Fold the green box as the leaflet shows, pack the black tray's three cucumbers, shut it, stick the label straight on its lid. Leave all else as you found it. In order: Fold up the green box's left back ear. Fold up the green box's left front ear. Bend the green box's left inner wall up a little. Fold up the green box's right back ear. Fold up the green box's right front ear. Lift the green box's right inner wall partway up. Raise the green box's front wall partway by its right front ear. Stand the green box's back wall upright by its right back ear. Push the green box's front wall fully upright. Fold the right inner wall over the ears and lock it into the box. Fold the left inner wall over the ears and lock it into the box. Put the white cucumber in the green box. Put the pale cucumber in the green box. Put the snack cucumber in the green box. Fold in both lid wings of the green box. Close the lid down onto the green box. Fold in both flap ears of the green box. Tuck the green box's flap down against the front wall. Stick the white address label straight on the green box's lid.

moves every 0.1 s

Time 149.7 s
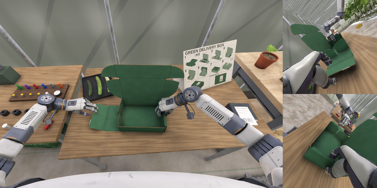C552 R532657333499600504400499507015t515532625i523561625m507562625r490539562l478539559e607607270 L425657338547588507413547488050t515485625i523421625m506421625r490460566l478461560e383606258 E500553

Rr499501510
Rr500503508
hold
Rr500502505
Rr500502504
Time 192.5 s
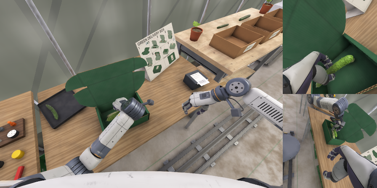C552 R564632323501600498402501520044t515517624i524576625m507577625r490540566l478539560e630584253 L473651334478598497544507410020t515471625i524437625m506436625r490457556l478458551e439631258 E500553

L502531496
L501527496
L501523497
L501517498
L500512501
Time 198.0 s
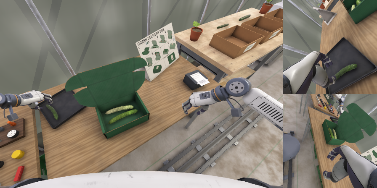C552 R564632323501600498402501520044t515517624i524576625m507577625r490540566l478539560e630584253 L359648345488598518433506426037t515479624i524427625m506427625r490460566l479461560e371594244 E500553

L500512500t500504500i500496500m500496500
L500524500
L501534500
L501536501
L500531500
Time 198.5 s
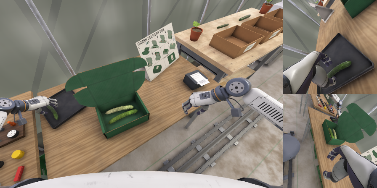C552 R564632323501600498402501520044t515517624i524576625m507577625r490540566l478539560e630584253 L360661345489598518433506426044t515483624i524424625m506424625r490460566l479461560e375599246 E500553

L500521500
L500511500
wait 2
L500501500
hold
Lt501495500i500505500m500505500
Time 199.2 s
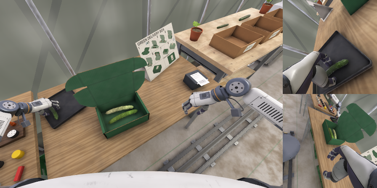C552 R564632323501600498402501520044t515517624i524576625m507577625r490540566l478539560e630584253 L360665345488598518433505426045t514483624i524424625m506424625r490460566l479461560e377602248 E500553

hold
Lt501495500m500505500
Lt500496500i500504500m500505500
Lt500496500i500504500m500505500
Lt500501500i500504500m500505500
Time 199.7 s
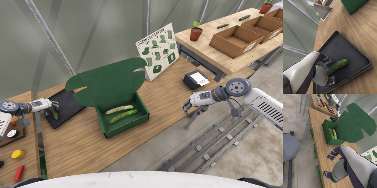C552 R564632323501600498402501520044t515517624i524576625m507577625r490540566l478539560e630584253 L359665345488598518433505426032t514478624i524431625m506432625r490460566l479461560e377601248 E500553

Li500504500m500505500
Li500504500m500505500
L500501500i500504500m500505500
Li500504500m500505500
Li500504500m500505500
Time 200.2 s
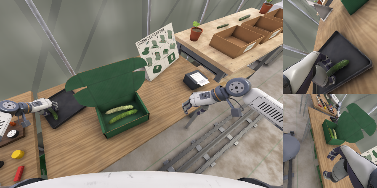C552 R564632323501600498402501520044t515517624i524576625m507577625r490540566l478539560e630584253 L360665345488598518433505426026t514479624i524437625m506439625r490460566l479461560e377602248 E500553

Li500505500m500504500
Li500505500
Lt501498500i500501500
Lt501492499i499502499m500504498r500500499l500500499
Lt502486498i499504498m500506497r500500497l500500497
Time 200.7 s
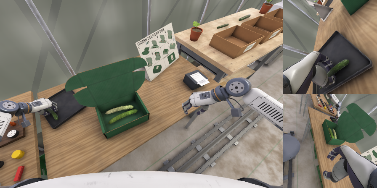C552 R564632323501600498402501520044t515517624i524576625m507577625r490540566l478539560e630584253 L360665345488598518433505426020t515477624i524441625m506444625r490460566l479461560e377602248 E500553

Lt502484497i499506498m499507497l501500497
Lt501486497m499507497r500500497
Li499506499m499508497r500500497l501499498
Ll500500498
Lr500500497l500500498
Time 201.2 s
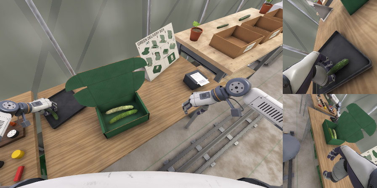C552 R564632323501600498402501520044t515517624i524576625m507577625r490540566l478539560e630584253 L360665345488598518433505426016t515475624i523444625m506445625r490460561l479460555e377602248 E500553

Lt501486497r500500497l500500498
L500496500
L500487500r500499497l500499498
L500474499t501489497i500504498m500507497l500499498
L501465496t501491498i500503499m500506498
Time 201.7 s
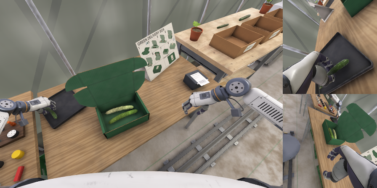C552 R564632323501600498402501520044t515517624i524576625m507577625r490540566l478539560e630584252 L360660344488598518433505426016t515475624i523444625m506445625r491459557l479459552e375600245 E500553

L503463494r499499499l500499499
L504467494t500490498i499503499
L503477496r499499499
L501489498
hold
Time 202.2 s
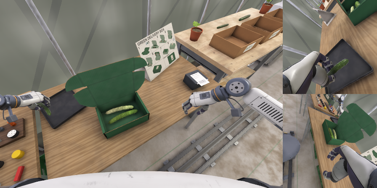C552 R564632323501600498402501520044t515517624i524576625m507577625r490540566l478539560e630584253 L361646342488598518433505426016t515475624i523444625m506445626r490458556l478458551e370593240 E500553

hold
L508498494499496500500e496494489
L518494487499492501500
L532489477499486501500
L544485470499480501500e499491457
